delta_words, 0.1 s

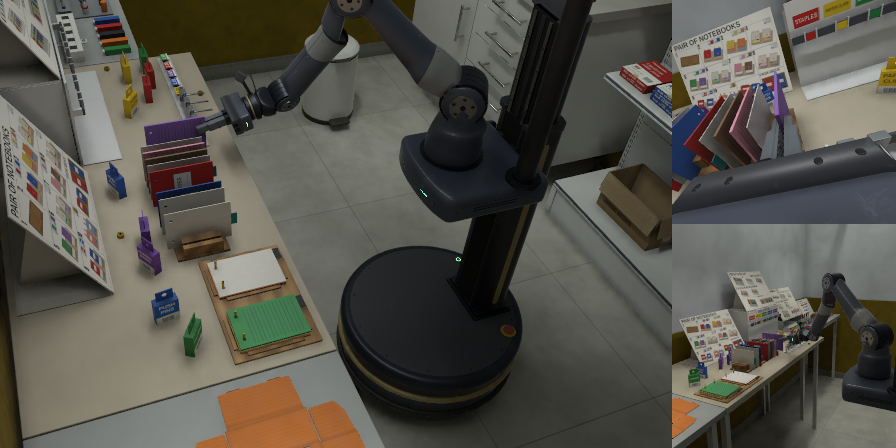R -261 1077 1488, -90 25 -36, -37 0 93, 4. Base. Camera 1182, 5 68 73, 100 -7 0

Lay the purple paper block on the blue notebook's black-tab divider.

R right 14 up 33 away 6 tipaway 0 close 4 B500500500
